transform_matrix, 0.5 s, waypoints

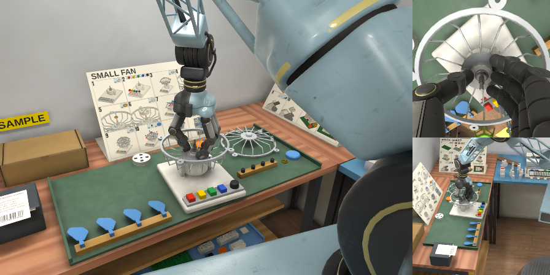R 727 2 114, 2 0 -100, -53 -85 -1, 28, tips 0 -25 175, 30 21 177, 0 26 177, -30 21 177. Camera -49 235 566, 84 -29 -46, -32 -95 1
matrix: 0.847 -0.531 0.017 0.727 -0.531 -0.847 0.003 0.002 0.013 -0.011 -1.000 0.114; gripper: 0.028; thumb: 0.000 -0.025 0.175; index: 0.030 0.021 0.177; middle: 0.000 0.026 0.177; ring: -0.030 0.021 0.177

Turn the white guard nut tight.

matrix: 0.612 -0.791 0.013 0.726 -0.791 -0.612 0.007 0.003 0.002 -0.014 -1.000 0.106; gripper: 0.013; thumb: 0.000 -0.024 0.174; middle: 0.000 0.023 0.177
